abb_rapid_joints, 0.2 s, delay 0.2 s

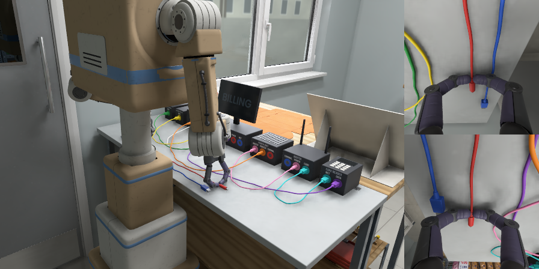R joints 0 9 -37 94 -42 -98 76, 221 -184 799, 2 -26 -97, 100 5 1, 2, tips 0 -10 129, 0 9 130. L joints -17 21 -17 107 -18 -90 43, 199 331 798, -1 27 -96, -100 -4 0, 2, tips 0 11 129, 0 -8 129. Torso joints 645. Base. Camera -468 -875 1373, 61 70 -36, 76 -65 2
T_ROB_R: MoveAbsJ [0.0,9.2,-37.3,93.9,-41.5,-98.4,76.0], vmax, fine, tool0;
T_ROB_R: g_MoveTo 2.4;
T_ROB_R: Set_thumb [0.0,-10.0,129.1];
T_ROB_R: Set_index [0.0,9.0,130.0];
T_ROB_L: MoveAbsJ [-17.3,21.5,-17.5,107.0,-17.6,-89.8,42.7], vmax, fine, tool0;
T_ROB_L: g_MoveTo 2.3;
T_ROB_L: Set_thumb [0.0,10.5,128.8];
T_ROB_L: Set_index [0.0,-8.4,129.4];
Set_torso [644.5];
Set_base [0.0,0.0,0.0];

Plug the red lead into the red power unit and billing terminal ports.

T_ROB_R: MoveAbsJ [-2.1,7.4,-33.4,98.0,-41.9,-102.5,72.4], vmax, fine, tool0;
T_ROB_R: g_MoveTo 0.0;
T_ROB_R: Set_thumb [0.0,-6.8,127.7];
T_ROB_R: Set_index [0.0,3.3,127.8];
T_ROB_L: MoveAbsJ [-18.1,19.7,-14.9,110.8,-18.0,-93.6,40.3], vmax, fine, tool0;
T_ROB_L: g_MoveTo 0.0;
T_ROB_L: Set_thumb [0.0,8.1,129.0];
T_ROB_L: Set_index [0.0,-3.8,128.6];
